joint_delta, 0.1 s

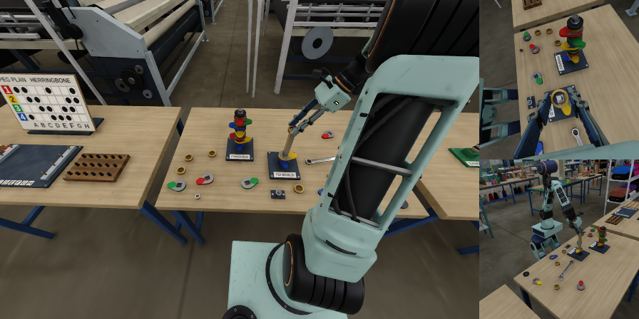R joints 8 23 -19 94 35 81 -127, 487 -47 1085, -1 51 -86, 100 1 0, 40. Torso joints 357. Base. Camera -4 139 1487, 62 3 -78, 5 -100 0

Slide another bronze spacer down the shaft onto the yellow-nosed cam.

R504512505517505475484497 B500500500
